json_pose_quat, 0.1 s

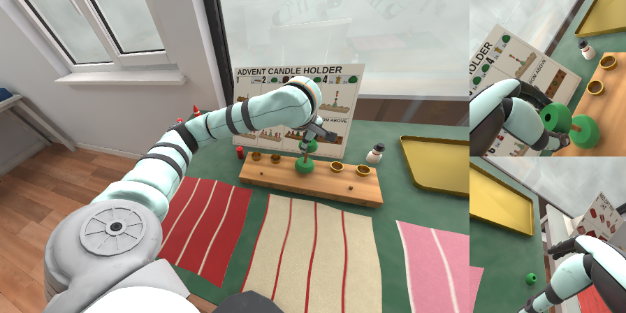R 610 -401 161, 0 0 -100, 97 -26 0, 81, tips 13 -10 103, 18 89 104, 3 90 105. L 558 182 150, -1 1 -100, -100 -3 1, 44, tips 13 -9 104, 17 -66 105, 3 -66 105. Base. Head 42 36. Camera 184 58 510, 44 54 -72, 65 -74 -16
{"right": {"position": [0.610, -0.401, 0.161], "rotation": [0.002, 0.794, 0.608, 0.000], "gripper": 0.081, "thumb": [0.013, -0.010, 0.103], "index": [0.018, 0.089, 0.104], "middle": [0.003, 0.090, 0.105]}, "left": {"position": [0.558, 0.182, 0.150], "rotation": [0.000, -0.716, 0.698, 0.005], "gripper": 0.044, "thumb": [0.013, -0.009, 0.104], "index": [0.017, -0.066, 0.105], "middle": [0.003, -0.066, 0.105]}, "base": [0.000, 0.000, 0.000], "head": [0.732, 0.630]}

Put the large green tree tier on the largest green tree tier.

{"right": {"position": [0.611, -0.401, 0.161]}, "left": {"position": [0.559, 0.181, 0.145], "gripper": 0.030, "thumb": [0.014, -0.023, 0.103], "index": [0.017, -0.056, 0.104], "middle": [0.003, -0.061, 0.104]}}
